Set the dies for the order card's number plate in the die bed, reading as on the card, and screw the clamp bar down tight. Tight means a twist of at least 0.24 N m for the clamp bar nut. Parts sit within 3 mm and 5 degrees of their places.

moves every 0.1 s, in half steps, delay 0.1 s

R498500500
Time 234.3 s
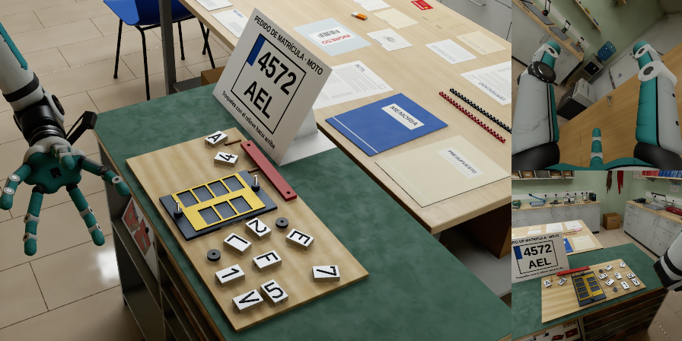C538 R431672446539507408408514463158t500410647i585472647m553573647r447573647l415472647e359578513

Ri502499499l498499499
Ri510497495l490497495
Ri519494489l481494489
Ri518494489l482494489
Ri516495489l484495489
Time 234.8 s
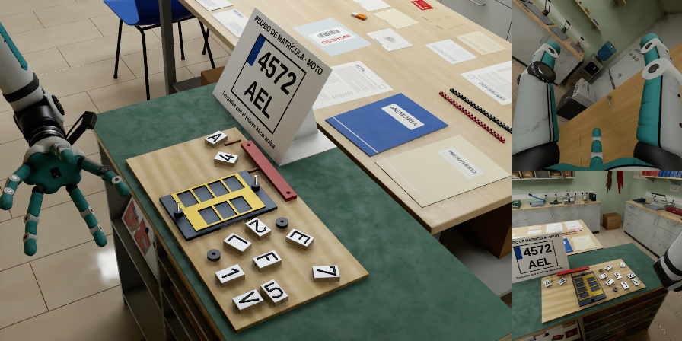C538 R431672446539507408408514463158t500410647i601467638m553573647r447573647l399467638e359578513

Ri512496491l488496491
hold
hold
R500498502
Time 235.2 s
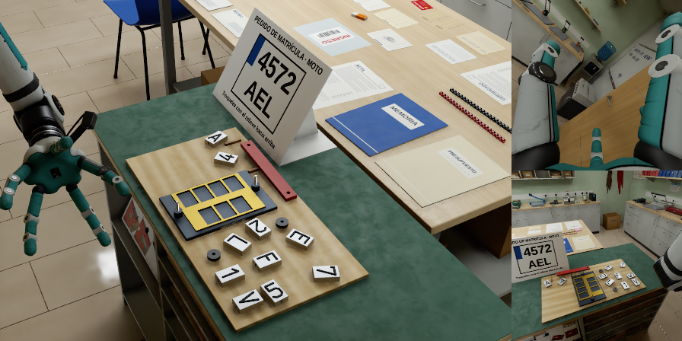C538 R431672446539507408408514463158t500410647i612463629m553573647r447573647l388463629e359578513

R501498515507502497500t500504500m498497500r502497500
R502500533516502493500t500507500m496494500r504494500
R505502560527504489500t500510500m494492500r506492500
R507502581535508487500t500510500m494492500r506492500
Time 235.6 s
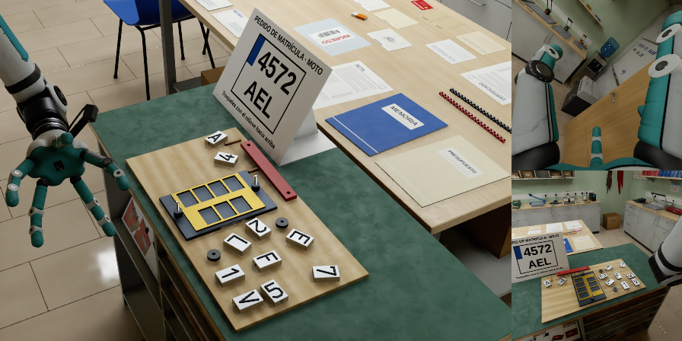C538 R432673454537516409409523467149t500417647i613463629m549567647r451567647l387463629e354577516

R508502595542510484500t500509500m494492500r506492500
R509504602549510481500t500507500m494492500r506492500
R508504604551510481500t500505500m494491500r506491500
R505502601551512481500t500505500m494491500r506491500
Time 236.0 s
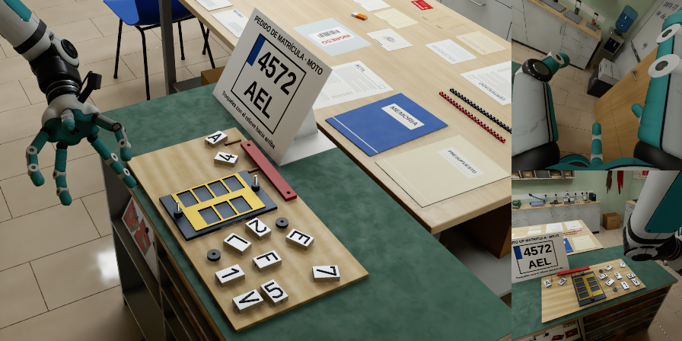C538 R433674476535542416411543485125t500428647i613463629m541556647r459556647l387463629e342575519

R505502597551512481500t500506500m494491500r506491500
R504504595550512483500t500507500m493491500r507491500
R502504592550512485500t500508500m493491500r507491500
R502504592550512483500t500508500m493491500r507491500
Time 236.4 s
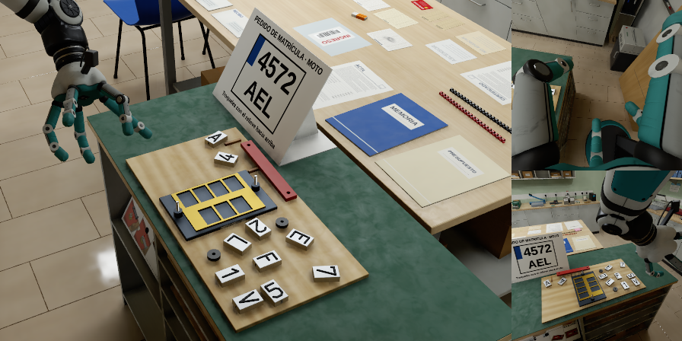C538 R434676499534566433418555512102t500436647i613463629m533546647r467546647l387463629e334574518

R501504590550514483500t500508500m497496500r503496500
R501504590550514485500t500508500m497496500r503496500
R499506587549514487500t500509500m498497500r502497500
R498504585549514487500t500505500
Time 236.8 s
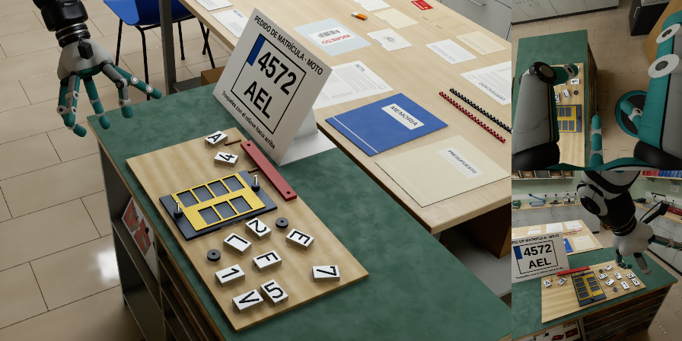C538 R433677518537581454426555537088t500445647i613463629m530541647r470541647l387463629e329574517

R498504585549514487500t500505500
R495506587549514489500t500503499m498497499r502497499
R496506585551514492500t500508498i498501502m495494498r505494498l502501502
R496506585551516492500t500502500i500500499m500500499r500500499l500500499
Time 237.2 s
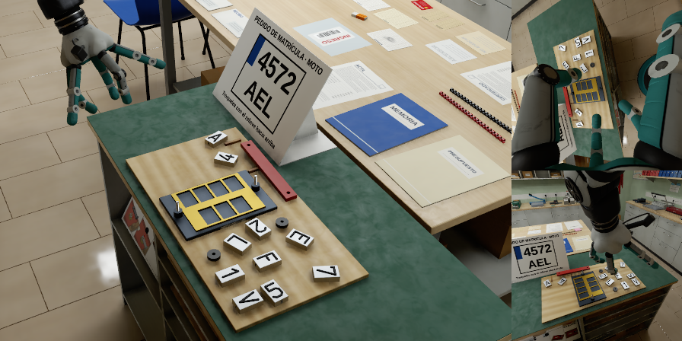C538 R432679541541590485437540566076t500452646i613463629m527536646r473536646l387463629e325574515

R494506584551516492500i500500499m501502500r499502500l500500499
R492508584550516494500i501500499l499500499
R491506576548514495500
R493506566542512496500
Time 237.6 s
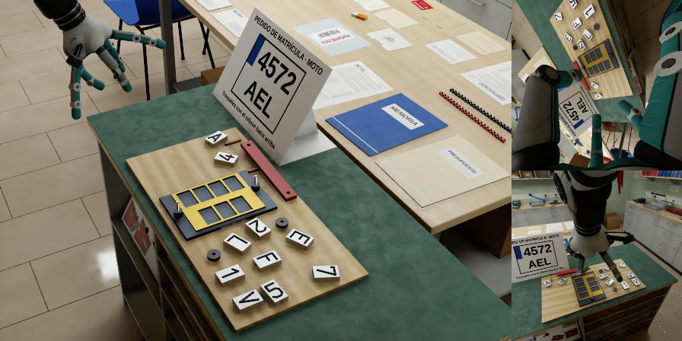C538 R431681560545588512447515584078t500452647i613463629m527538646r473538646l387463629e323574514

R495506548531510498500
R496504530520506500500
R497502514510502500500
hold
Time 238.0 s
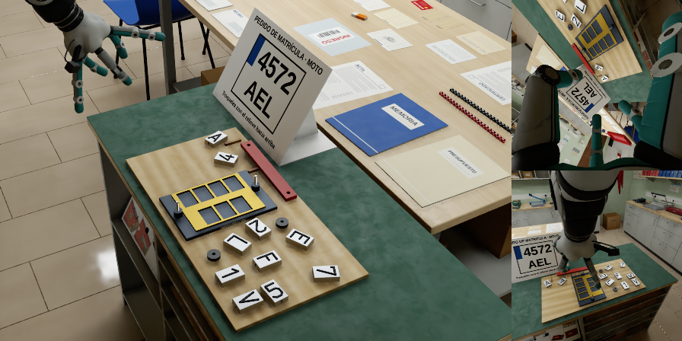C538 R430681569547585524452502588078t500452647i613464629m527538646r472538646l387464629e324574514

hold
hold
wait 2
R499498496
hold
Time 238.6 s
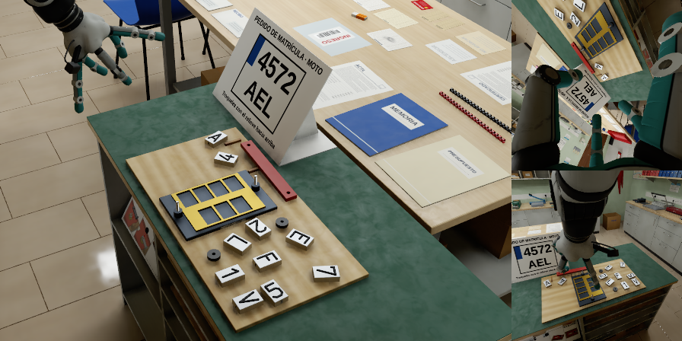C538 R429681569547585524452502588078t500452647i613464629m527538646r472538646l387464629e323574514

R501498496
hold
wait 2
B507495500
B518487500
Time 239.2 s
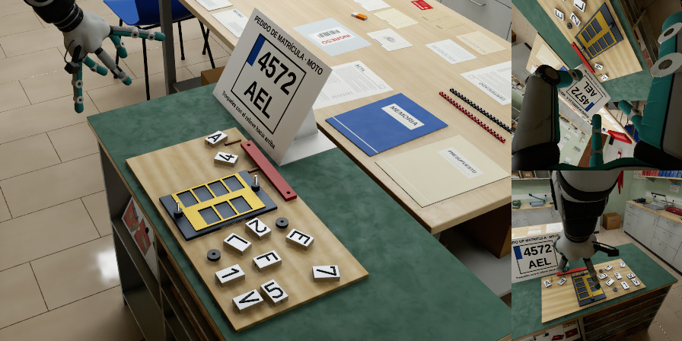C538 R430681569547585524452502588078t500452647i613464629m527538646r472538646l387464629e325574514

B529478500
B538472500
B543468500
B543468500
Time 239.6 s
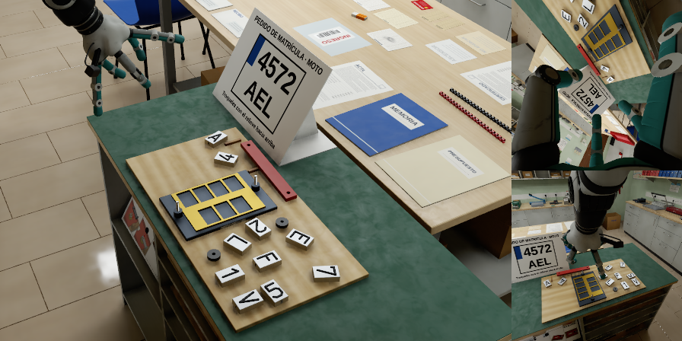C538 R447681564547585524452501588078t500452647i613464629m527538646r472538646l387464629e344574508

B539471500
B532476500
B521484500
B509493500
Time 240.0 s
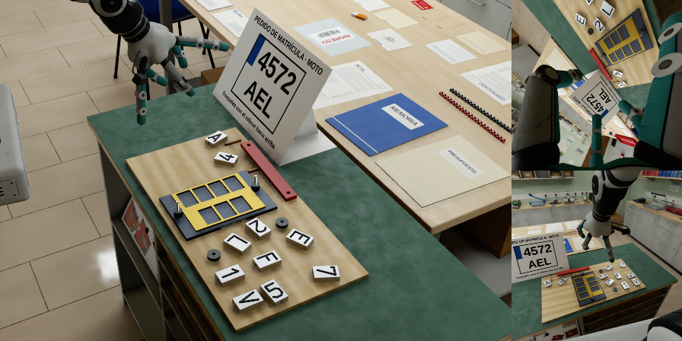C538 R467682558547585524452501588078t500452647i613464629m527538646r472538646l387464629e360574503

hold
hold
hold
hold
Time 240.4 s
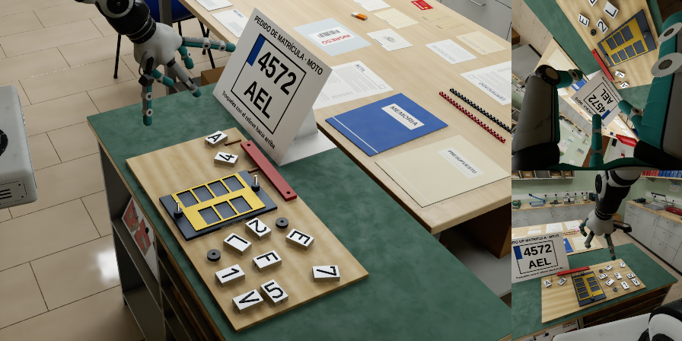C538 R466681558547585524452502588078t500452647i613464629m527538646r472538646l387464629e361574503

hold
hold
hold
hold
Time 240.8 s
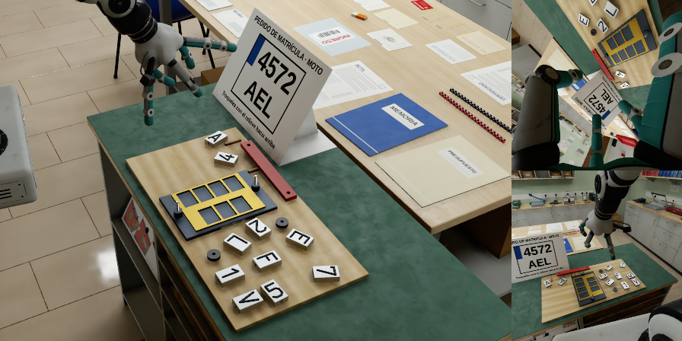C538 R467681558547585524452502588078t500452647i613464629m527538646r472538646l387464629e361574503

R500500498
R500506498e500508500
R500516498e498518500
R498524498e498526500
R498530498e498534500
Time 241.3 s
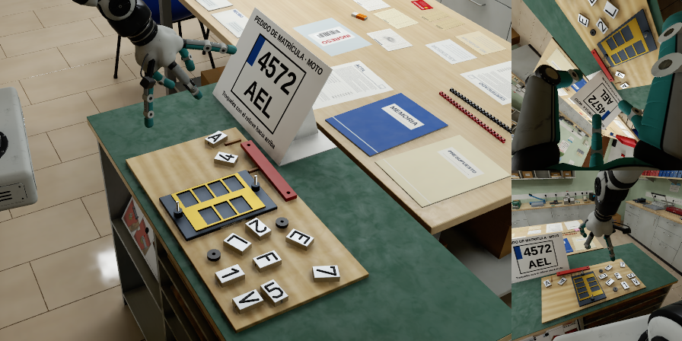C538 R467684558547585524452502588078t500452647i613464629m527538646r472538646l387464629e361578503

R501538496e500540500
R501546496e504542503
R500550498e507540504
R500546498e504540503
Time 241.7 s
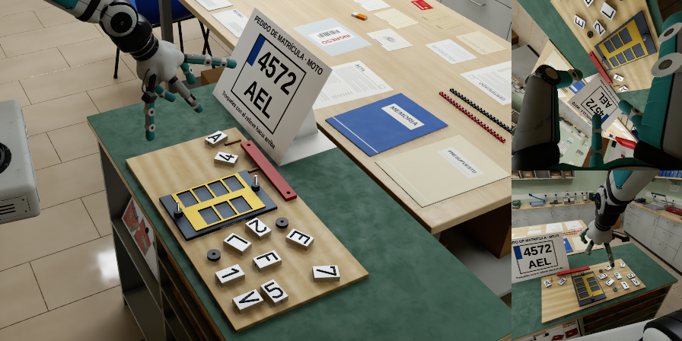C538 R467694558547585524452502588078t500452647i613464629m527538646r472538646l387464629e362586504

R500542498e502540500
R498540498e500540500
R498536498e498540500
R500536498e498540500
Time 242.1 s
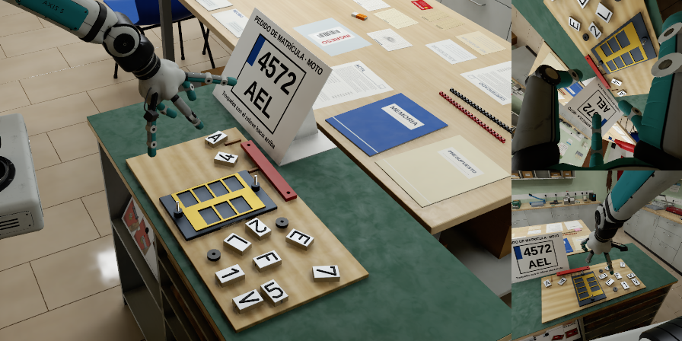C538 R467704558547585524452502588078t500452647i613464629m527538646r472538646l387464629e362595504

R500536498e498540500
R500540498e500540500
R500538498e498540500
R499540496e500540500
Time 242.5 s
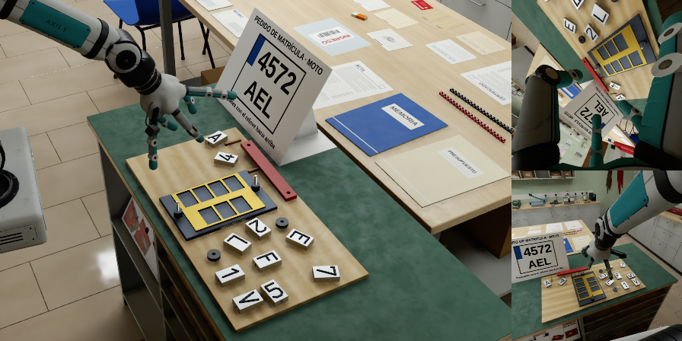C538 R467712558547585524452502588078t500452647i613464629m527538646r472538646l387464629e362605504

R499538496e500540500
R500536498e498540500
R500538498e500542500
R500540498e500540500
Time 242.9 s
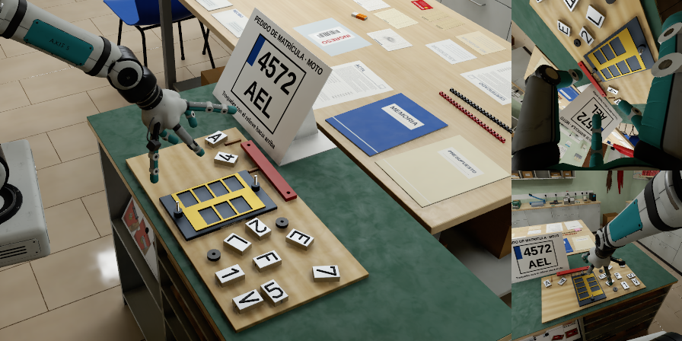C538 R467721558547585524452502588078t500452647i613464629m527538646r472538646l387464629e362613504

R500540498e502540500
R500540498e500540500
R498538498e498542500
R498540498e498540500
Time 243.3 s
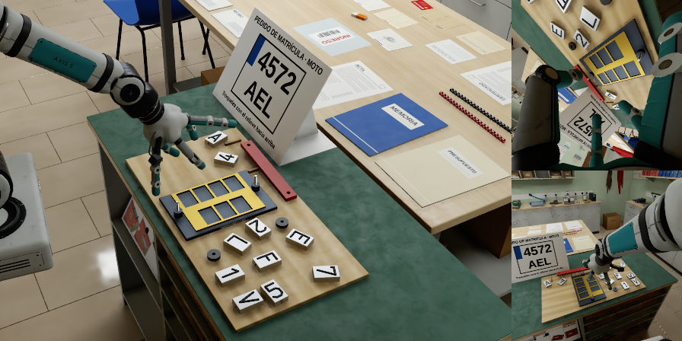C538 R467729558547585524452502588078t500452647i613464629m527538646r472538646l387464629e362620504

R500540498e500540500
R500538498e500540500
R500536498e498540500
R500536498e498540500
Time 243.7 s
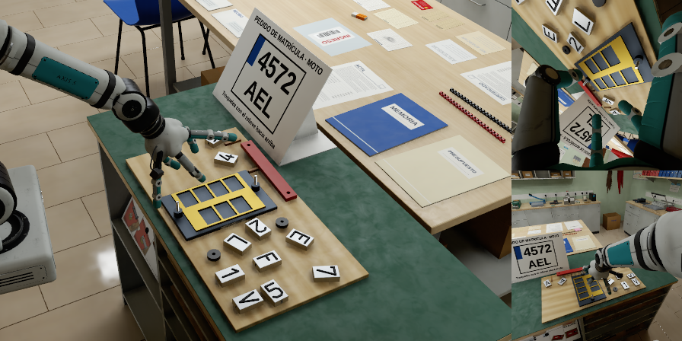C538 R467739558547585524452502588078t500452647i613464629m527538646r472538646l387464629e362632504

R500536498e496540499
R498530498e493542496
R498520498e493532496
R500510498e498516500
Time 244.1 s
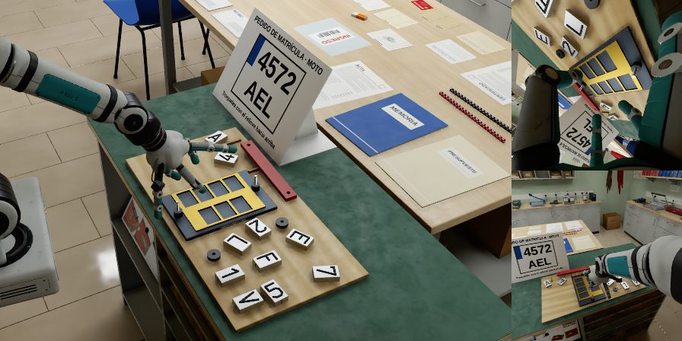C538 R467747558547585524452502588078t500452647i613464629m527538646r472538646l387464629e361640503

hold
hold
hold
hold
